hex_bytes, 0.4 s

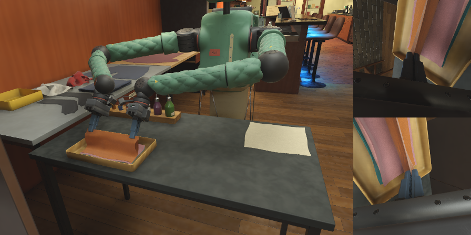R -384 440 902, -23 78 -58, -28 -63 -72, 2. L -194 440 828, -23 77 -59, 29 63 72, 2. Base. Camera 525, -2 41 91, 100 5 0

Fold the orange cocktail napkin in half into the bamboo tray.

8006CC7FE740806802FFF8039248098AC7FF805FFB800800800
